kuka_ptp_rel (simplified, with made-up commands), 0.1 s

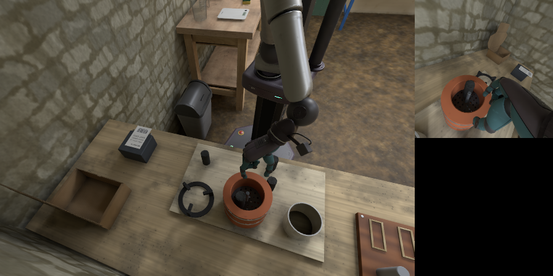R joints -8 29 29 105 110 -53 -42, 548 171 1001, 24 17 -96, 60 -80 1, 34, tips 15 13 125, 15 80 125, 6 43 74, -10 40 65, -22 40 58. Torso joints 699. Camera 832 246 1600, -44 -39 -81, -55 83 -10

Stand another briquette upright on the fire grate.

PTP_REL {A1 0.04, A2 -2.17, A3 0.71, A4 4.10, A5 -1.73, A6 2.47, A7 0.54}
GRIP(33.7)
SET_little({little_x -0.3, little_y -1.1, little_z 1.0})
